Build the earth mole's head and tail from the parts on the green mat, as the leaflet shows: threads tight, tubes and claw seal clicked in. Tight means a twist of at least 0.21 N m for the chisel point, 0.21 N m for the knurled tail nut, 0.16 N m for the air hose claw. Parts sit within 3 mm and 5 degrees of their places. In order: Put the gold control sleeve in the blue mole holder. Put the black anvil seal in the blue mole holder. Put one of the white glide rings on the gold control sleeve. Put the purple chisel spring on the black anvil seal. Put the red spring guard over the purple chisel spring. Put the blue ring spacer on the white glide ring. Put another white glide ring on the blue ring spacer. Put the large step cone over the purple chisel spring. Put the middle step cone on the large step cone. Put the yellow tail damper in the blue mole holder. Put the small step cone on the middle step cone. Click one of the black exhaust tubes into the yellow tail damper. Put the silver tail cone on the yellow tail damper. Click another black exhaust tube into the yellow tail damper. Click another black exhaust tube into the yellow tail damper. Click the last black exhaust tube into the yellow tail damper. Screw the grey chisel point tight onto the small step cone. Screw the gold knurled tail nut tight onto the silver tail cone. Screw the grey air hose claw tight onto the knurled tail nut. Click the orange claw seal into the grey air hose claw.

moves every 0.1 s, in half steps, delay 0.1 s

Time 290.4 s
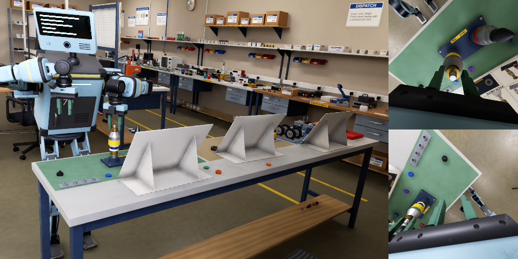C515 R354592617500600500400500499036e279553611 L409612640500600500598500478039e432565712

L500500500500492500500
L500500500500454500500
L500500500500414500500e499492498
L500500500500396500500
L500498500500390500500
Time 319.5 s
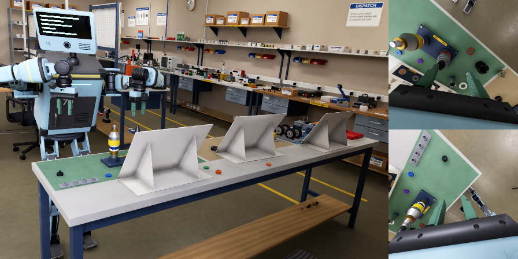C515 R354592617500600500400500499036e279553611 L434598674500600499540501592068e450558747

L564528586501400502500e513514596
L560532583500404500500
L561536585500404500500
L561540580501406502500
L560546579501406502500
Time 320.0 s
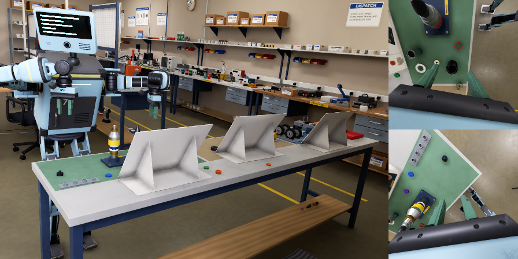C515 R354592617500600500400500499036e279553611 L451606697500600499451501587068e452563773

L556550576502410499500
L555556574502414499500
L554560571500416500500
L554566571500418500500
L552568567500422500500
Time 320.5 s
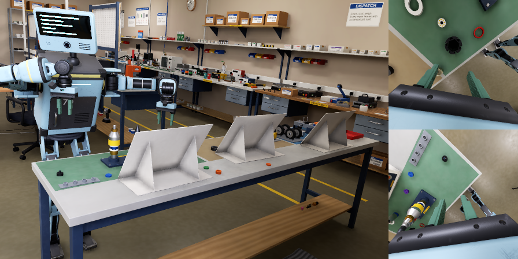C515 R354592617500600500400500499036e279553611 L466620718500600500402500520068e449568793

L551570566500422500500
L548568565500426500500
L539556554500440500500
L529540539500456500500
L515520519500476500500
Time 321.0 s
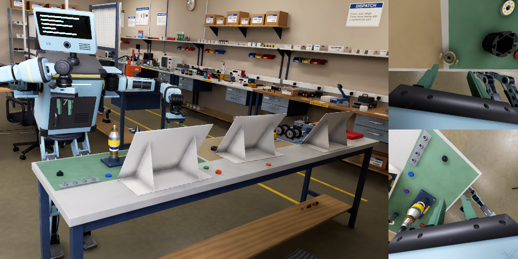C515 R354592617500600500400500499036e279553611 L479638736500600500412500453068e445571803

hold
hold
L503498496502478499500
L504498491500454500500
L506500485500434500500
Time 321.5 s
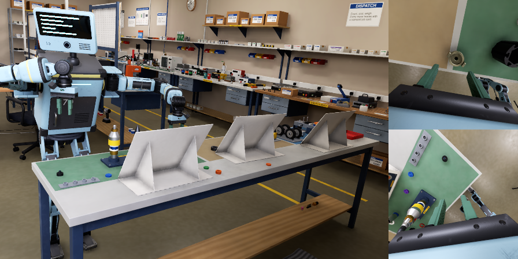C515 R354592617500600500400500499036e279553611 L481640738500600500425500434068e445572803

L507500484500418500500e509494483
L509502483500412500500
L509506483500418500500
L504528491501446502500
L503544496500476500500
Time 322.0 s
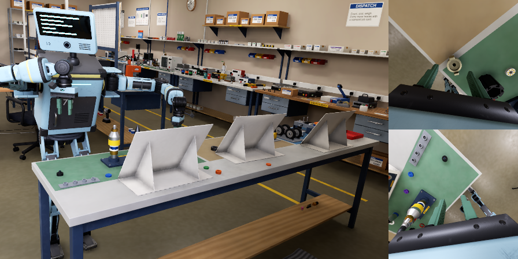C515 R354592617500600500400500499036e279553611 L483642733500600500488500401068e447572799

L500548500
L500542500500500500500
L500524500
L500508500
hold
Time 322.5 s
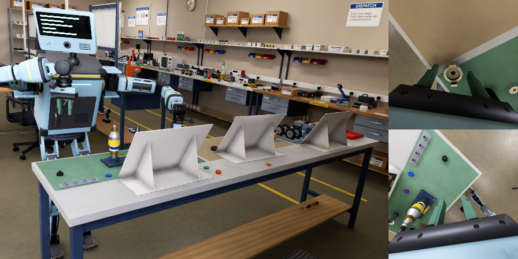C515 R354592617500600500400500499036e279553611 L483652733500600500493500400068e447574797

hold
L500500500500500500460
L500500500500500500460
L500500500500500500460
L500500500500500500460
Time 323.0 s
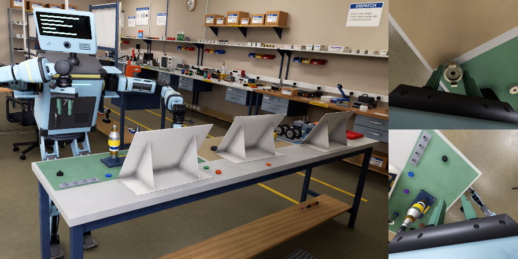C515 R354592617500600500400500499036e279553611 L483652733500600500493500400041e447574797

L500500500500500500490
L500500500500500500490
L500496500500500500490
L498478497
L492454491500498500500
L480432477500494500500
L468418463500492500500
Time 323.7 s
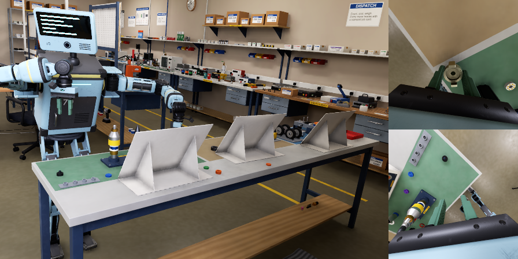C515 R354592617500600500400500499036e279553611 L483647732500600500494500400041e447573798

L460414454501490502500
L457414448501488502500
L452422442501486502500
L448430435500484500500e514478455
L443438431500484500500
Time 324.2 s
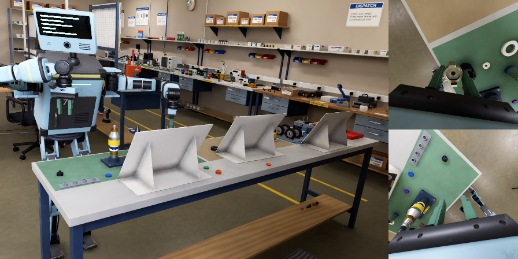C515 R354592617500600500400500499036e279553611 L472625720500600500505500400041e449569793

L440444426500482500500
L437454425501482502500
L435456422501482502500
L435460422500480500500
L435460422500480500500
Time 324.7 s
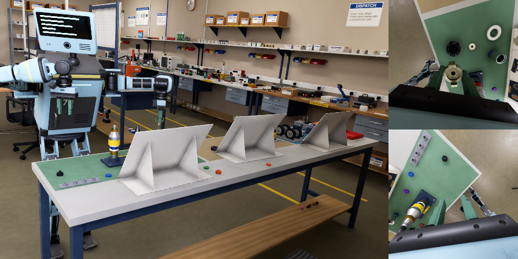C515 R354592617500600500400500499036e279553611 L454609697500600500523500403041e453563771

L435460422500482500500e495470418
L435462422500482500500e490468416
L434462423500480500500
L434462423500480500500
L435460422500480500500
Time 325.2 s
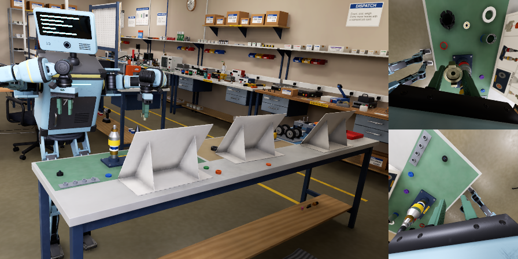C515 R354592617500600500400500499036e279553611 L438600678500600500539500408041e451557752

L435462422500482500500
L434468420500482500500
L433476418500480500500
L432488419498480501500
L432502419497480499500
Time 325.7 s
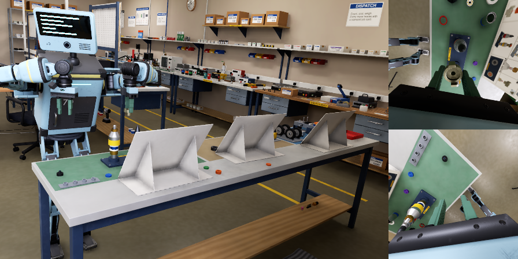C515 R354592617500600500400500499036e279553611 L418590653500600501557501418041e437550723

L433518418499480498500
L439530424500482500500
L452534440498486501500
L468528459497490499500
L485516481499494498500
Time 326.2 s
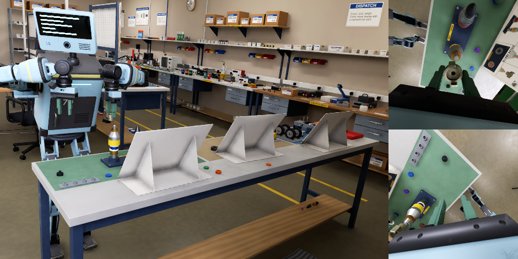C515 R354592617500600500400500499036e279553611 L403596635500600501569501428041e425552707

hold
L500500500
hold
L503500501
L514500513500496500500
L525502525500492500500
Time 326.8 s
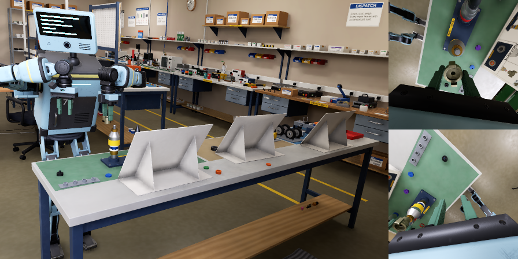C515 R354592617500600500400500499036e279553611 L401598632500600500571500430041e423553705

L534504532501488502500
L534510532501488502500
L521514518
L507518505500498500500
L500522500
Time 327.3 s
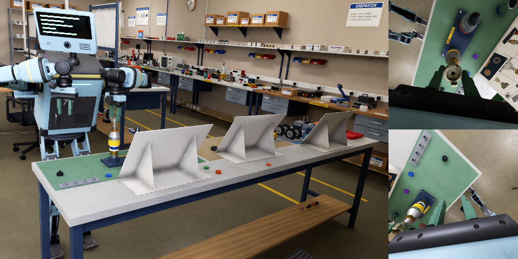C515 R354592617500600500400500499036e279553611 L409600639500600500577500436041e430554712

L500522500
L500512500
L500502500
hold
hold
L502500499500546500500
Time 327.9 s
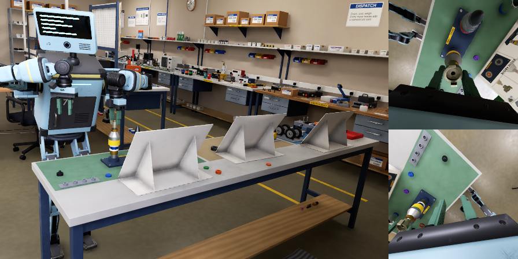C515 R354592617500600500400500499036e279553611 L409604639500600500577500436041e431556712

L502500499500592500500
L502500499500608500500
L500500500500608500500e499500498
L500500500500610500500
L500502500498610501500
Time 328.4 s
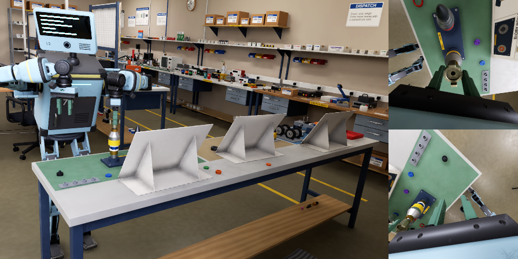C515 R354592617500600500400500499036e279553611 L409604639500600500513500401041e430557712

L500502500498610501500
L500502500500610500500
L500502500500610500500
L500502500500608500500
L500502500500610500500
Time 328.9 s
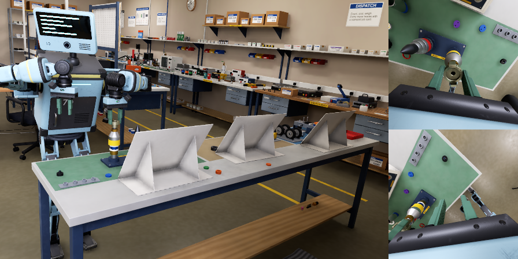C515 R354592617500600500400500499036e279553611 L409604639500600500421500438041e430559712

L500502500500610500500
L501502502500608500500e502498503
L501502502500610500500
L501502502500610500500
L501502502500610500500
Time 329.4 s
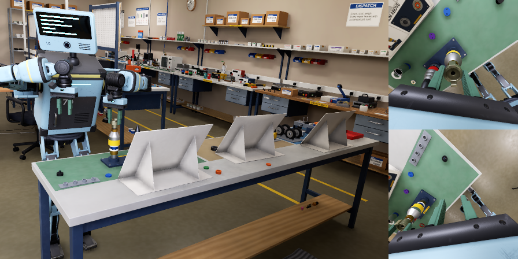C515 R354592617500600500400500499036e279553611 L408604639500600500411500546041e430559711

L501502502500610500500
L501502502500610500500
L501502502500608500500
L501502502500608500500
L501502502500608500500
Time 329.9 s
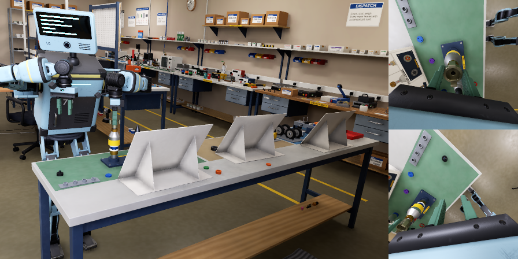C515 R354592617500600500400500499036e279553611 L408604639500600500484500599041e430560711

L503502501500608500500
L503502501500610500500
L503502501500610500500
L503502501500608500500
L503502501500610500500e501496502
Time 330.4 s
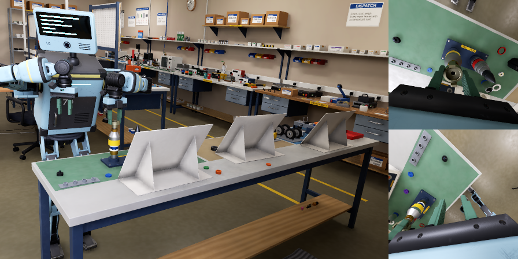C515 R354592617500600500400500499036e279553611 L408604639500600500576500564041e431561712

L503502501500610500500
L502504499500602500500
L502502499500564500500
hold
hold
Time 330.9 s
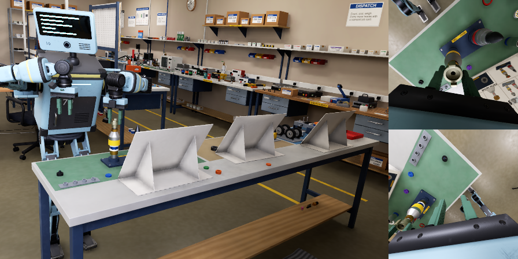C515 R354592617500600500400500499036e279553611 L408604639500600500598500481041e431561712

L500502500500500500500
L500504500500500500521
hold
hold
L500498500
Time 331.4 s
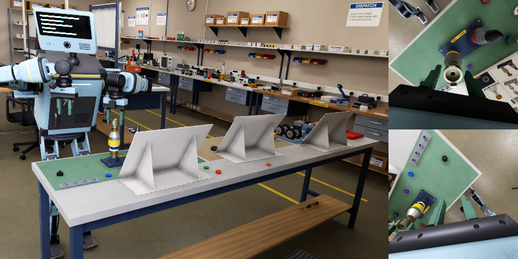C515 R354592617500600500400500499036e279553611 L409605639500600500598500480062e431561712

L500498500500494500500
L500500500500456500500
L500500500500416500500
L500500500500400500500
L500500500500396500500
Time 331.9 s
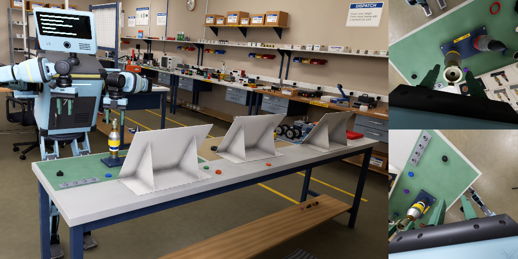C515 R354592617500600500400500499036e279553611 L409605639500600500599500512062e431561712

L499500498500394500500
L499498498500398500500
L500498500500398500500
L500500500500396500500
L500500500500396500500
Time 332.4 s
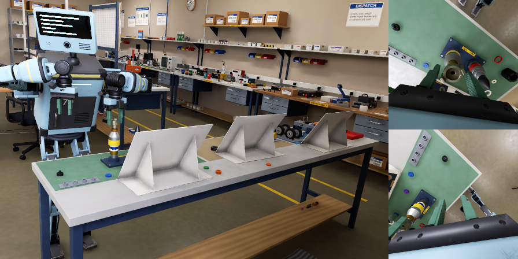C515 R354592617500600500400500499036e279553611 L408605639500600500546500589062e431561712

L500500500500396500500
L500500500500396500500e501492502
L500500500500396500500
L500500500500396500500
L500500500500396500500
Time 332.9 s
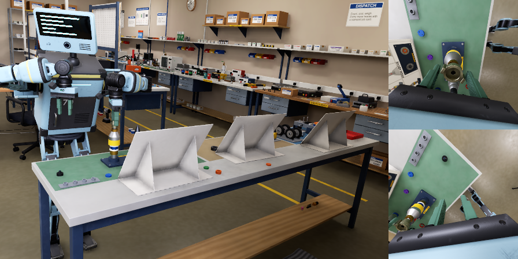C515 R354592617500600500400500499036e279553611 L408605639500600500442500582062e431560712

L500500500500396500500
L500500500500396500500
L500500500500396500500
L500498500500404500500
L500498500500440500500
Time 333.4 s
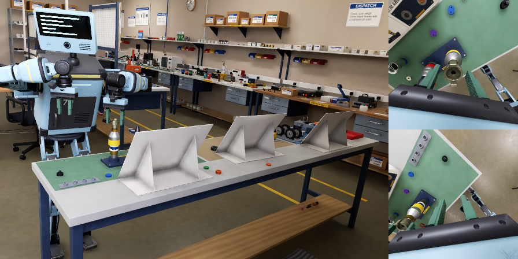C515 R354592617500600500400500499036e279553611 L408605639500600500400500507062e431559712

hold
hold
L502500499500500500460
L500500500500500500460
L499500498500500500460
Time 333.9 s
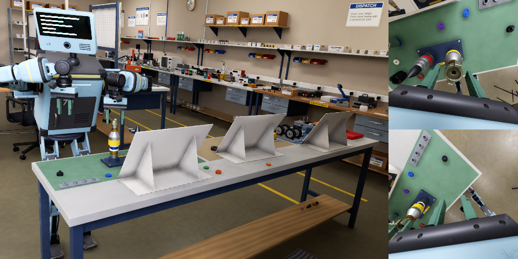C515 R354592617500600500400500499036e279553611 L409605639500600500402500480046e431559712

L502500499499500498460
L502500499499508498490
L502500499500544500490
L500502500500582500490
L500502500500602500500
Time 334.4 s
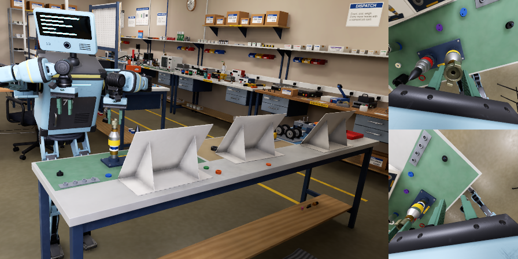C515 R354592617500600500400500499036e279553611 L408605639500600500400500494041e431559712

L500502500500604500500
L500502500500604500500
L500502500500604500500
L500502500500604500500e500496504
L500502500498604501500
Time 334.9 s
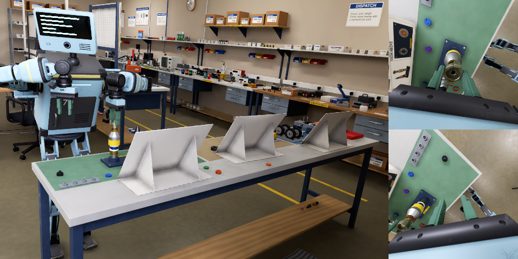C515 R354592617500600500400500499036e279553611 L408605639500600500446500584041e430560711

L500502500498606501500
L500502500500606500500
L500502500500604500500
L500502500498604501500
L500502500498604501500
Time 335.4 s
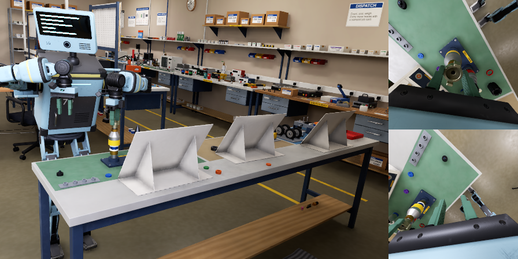C515 R354592617500600500400500499036e279553611 L408605639500600500532500595041e430560711

L500502500498604501500
L500502500498604501500
L501502502500604500500
L501502502500604500500
L501502502500596500500
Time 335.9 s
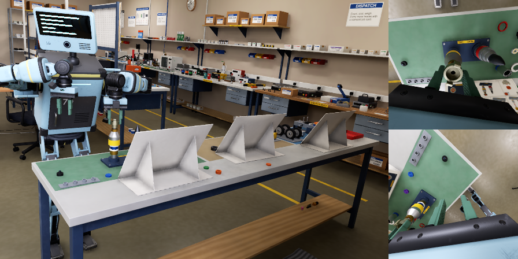C515 R354592617500600500400500499036e279553611 L408605639500600500599500516041e430561711

L501502502500558500500
L501502502500520500500
hold
hold
L501500502500500500520
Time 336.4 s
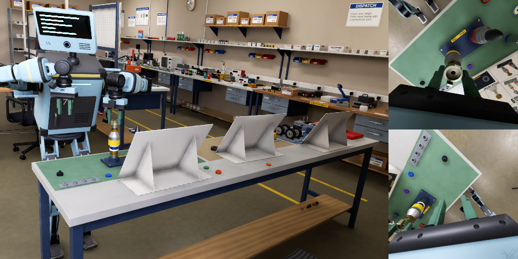C515 R354592617500600500400500499036e279553611 L408605639500600500598500480041e431561711

hold
L500500500
hold
L499500498500492500500
L500500500500454500500
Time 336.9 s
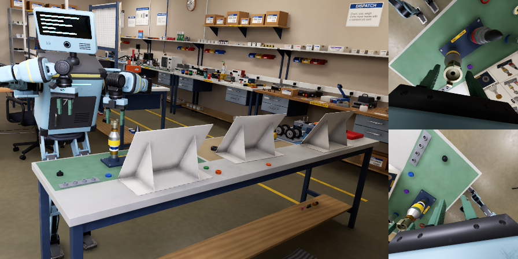C515 R354592617500600500400500499036e279553611 L408605639500600500598500480061e431561711

L500500500500412500500
L500500500500392500500
L500500500500390500500e501492502
L500500500500390500500
L500500500500390500500
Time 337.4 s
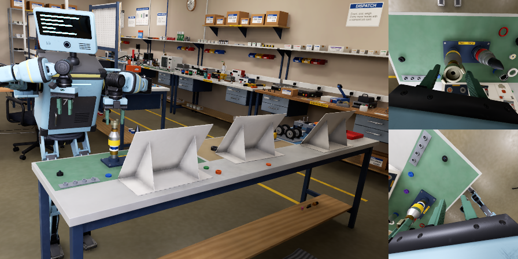C515 R354592617500600500400500499036e279553611 L408605639500600500585500552061e431561712

L500498500500388500500
L500500500500388500500
L502500499500390500500
L500500500500390500500
L500500500500390500500
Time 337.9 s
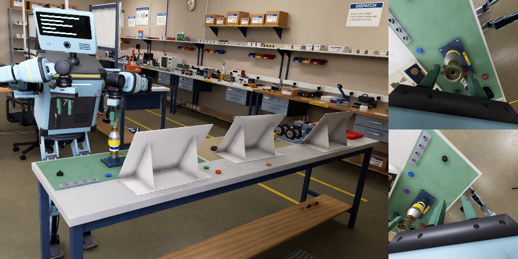C515 R354592617500600500400500499036e279553611 L409605639500600500498500600061e431560712

L500500500500390500500
L500500500500390500500
L500500500500390500500
L500500500500390500500
L500500500500398500460
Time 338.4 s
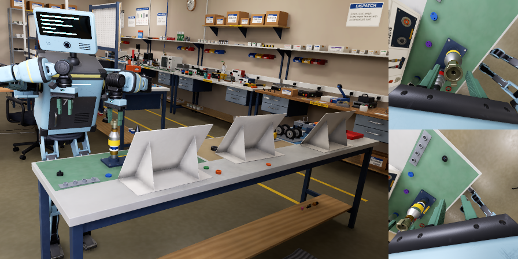C515 R354592617500600500400500499036e279553611 L408605639500600500413500549061e431560712

L500500500500438500460
L500500500500478500460
L500500500500496500460
L500500500500500500490
L500500500500500500490
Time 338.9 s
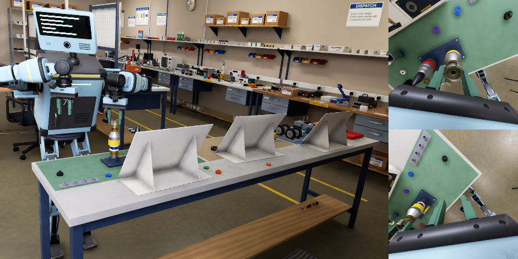C515 R354592617500600500400500499036e279553611 L408605639500600500400500501041e431560712

L500502500500508500490
L500502500500548500500
L500502500500588500500
L500502500500606500500
L500502500500610500500e500496500
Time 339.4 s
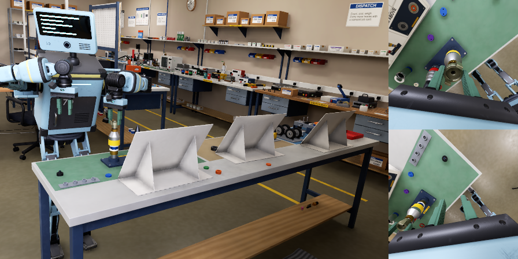C515 R354592617500600500400500499036e279553611 L408605639500600500410500544041e431560712

L500502500500610500500
L500502500498610501500
L500502500498612501500
L500502500500612500500
L500502500500610500500
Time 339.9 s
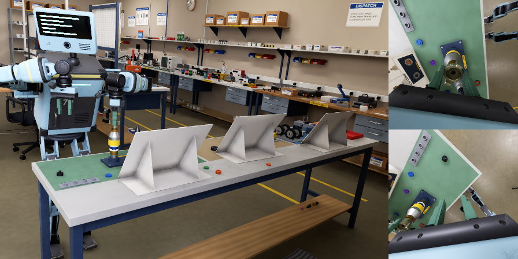C515 R354592617500600500400500499036e279553611 L408605639500600500493500600041e431560712

L500502500500610500500
L500502500500612500500
L500502500500610500500
L500502500500610500500
L501502502500612500500
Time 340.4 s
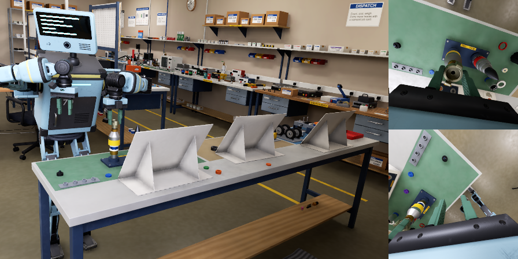C515 R354592617500600500400500499036e279553611 L408605639500600500588500547040e430561711

L501502502500610500500
L501502502500600500500
L500502500500562500500e500496500
L500502500500524500500
hold
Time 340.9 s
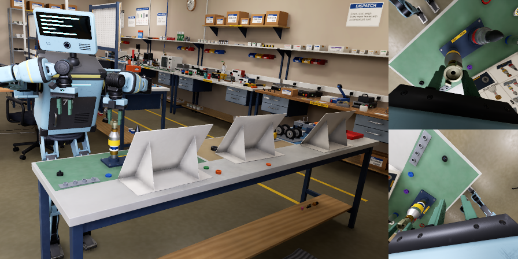C515 R354592617500600500400500499036e279553611 L408605639500600500598500479040e431561711

hold
L501502502500500500521
hold
hold
hold
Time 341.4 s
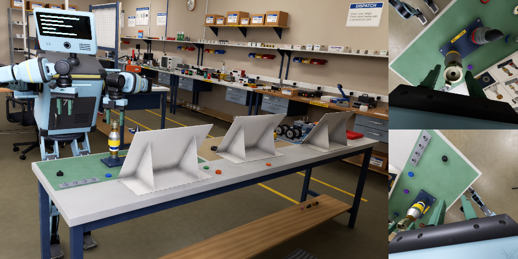C515 R354592617500600500400500499036e279553611 L408605639500600500598500479061e431561711

L500498500500490500500
L500498500500452500500
L499498498500412500500
L500500500500394500500
L500500500500390500500
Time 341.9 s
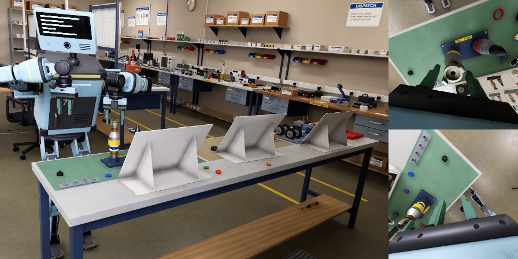C515 R354592617500600500400500499036e279553611 L408605639500600500597500523061e431561711

L502500499500388500500
L500500500500390500500
L500500500500390500500
L500500500500390500500
L500500500500390500500
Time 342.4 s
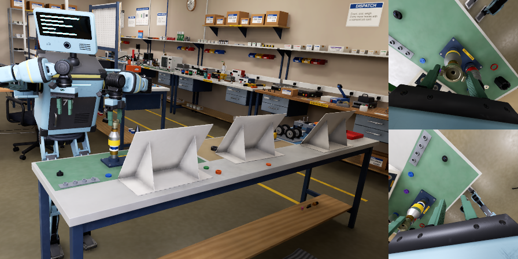C515 R354592617500600500400500499036e279553611 L409605639500600500518500598061e431561711

L500500500500390500500
L500500500500392500500
L500500500500390500500
L500500500500390500500
L500502500500390500500e500488504
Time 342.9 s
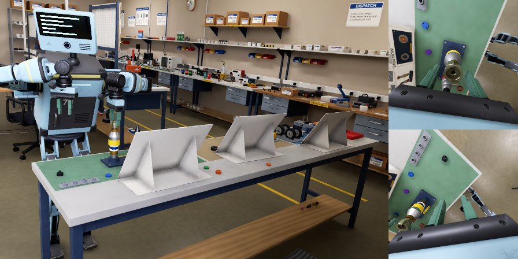C515 R354592617500600500400500499036e279553611 L409605639500600500424500565061e431560712

L500502500500390500500
L500500500500388500500
L500502500500390500500
L500498500500390500500
L500500500500390500500
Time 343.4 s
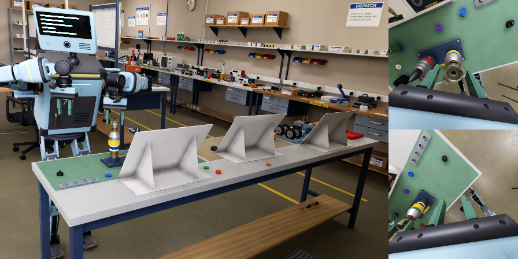C515 R354592617500600500400500499036e279553611 L408605639500600500402500478061e431559712

L500500500502390499500
L500500500502390499500
L500500500500390500500
L500500500500392500500
L500498500500390500500
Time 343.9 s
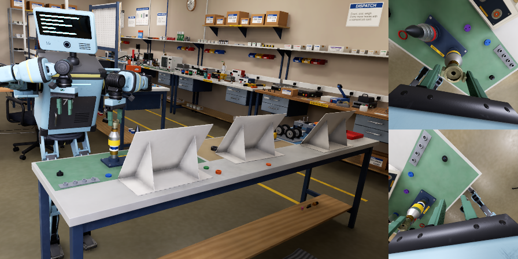C515 R354592617500600500400500499036e279553611 L409605639500600500470500405061e431558712

L500500500500390500500
L500500500500390500500
L500500500500390500500
L500500500500398500460
L500500500500436500460
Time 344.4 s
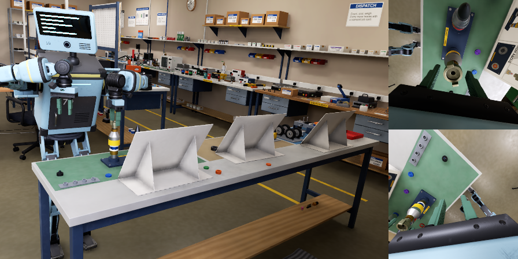C515 R354592617500600500400500499036e279553611 L408605639500600500567500426061e431557712

L500500500500478500460
L500500500500496500460
L500500500500508500500
L500500500500546500500
L500500500500588500500
